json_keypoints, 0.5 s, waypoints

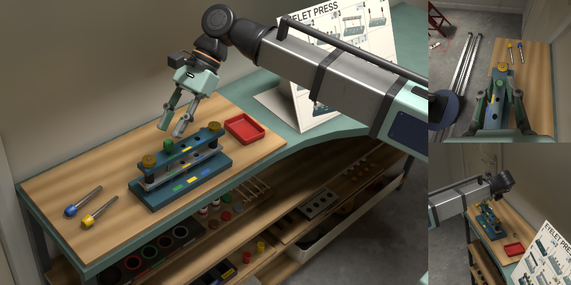R 676 293 179, -13 67 -73, 98 19 0, 26. Camera 59 795 842, 53 -54 -66, -67 -74 7
{"arm": {"points": [691.7, 213.1, 267.3, 653.5, 288.8, 179.3, 698.4, 297.4, 179.2]}}

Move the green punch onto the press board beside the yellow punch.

{"arm": {"points": [691.2, 212.3, 224.9, 650.0, 287.7, 137.3, 700.6, 297.9, 137.5]}}
